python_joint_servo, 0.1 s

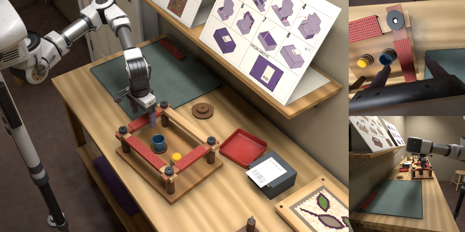R joints -18 100 89 125 81 85 64, 519 -279 934, 1 0 -100, -16 99 0, 90. Torso joints 637. Base. Camera 49 -1279 2018, 37 61 -70, 83 -55 -4
arm.servo_j([-0.315, 1.751, 1.551, 2.182, 1.419, 1.482, 1.118])
arm.gripper.move(0.090)
torso.move(0.637)
base.move(0.000, 0.000, 0.000)

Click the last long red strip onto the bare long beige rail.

arm.servo_j([-0.332, 1.759, 1.531, 2.184, 1.398, 1.491, 1.122])
